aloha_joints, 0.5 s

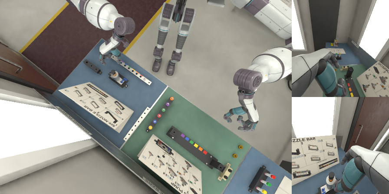R joints 63 69 -51 144 38 -114 131, 520 -333 1112, 34 10 -94, 36 -93 3, 45, tips 21 13 153, 21 103 155, 9 55 93. L joints 84 69 -62 119 37 -86 128, 732 405 1213, 60 -22 -76, -35 -94 0, 25, tips 24 -27 133, 25 -89 136, 9 -55 93. Torso joints 532. Base. Camera 843 -16 2014, -18 -6 -98, -25 97 -1
[1.463, 1.213, -1.084, 2.079, 0.644, -1.503, 2.231, 0.21, 0.024, -0.027, 0.133, 0.025, -0.089, 0.136, 0.009, -0.055, 0.093, 1.105, 1.201, -0.884, 2.508, 0.671, -1.995, 2.289, 0.38, 0.021, 0.013, 0.153, 0.021, 0.103, 0.155, 0.009, 0.055, 0.093, 0.532, 0.000, 0.000, 0.000]

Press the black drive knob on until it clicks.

done
